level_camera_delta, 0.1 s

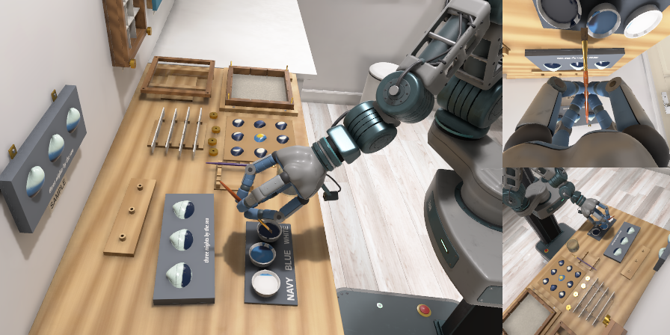R 36 539 531, -77 61 -18, -32 -61 -73, 12, tips 0 -15 157, 15 0 157, 0 16 156, -15 0 157. Base. Camera 670, 5 64 76, 100 -8 0

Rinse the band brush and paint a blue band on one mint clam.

R485523469507511493488t500507496i487496493m502493496r510496495 B500500500
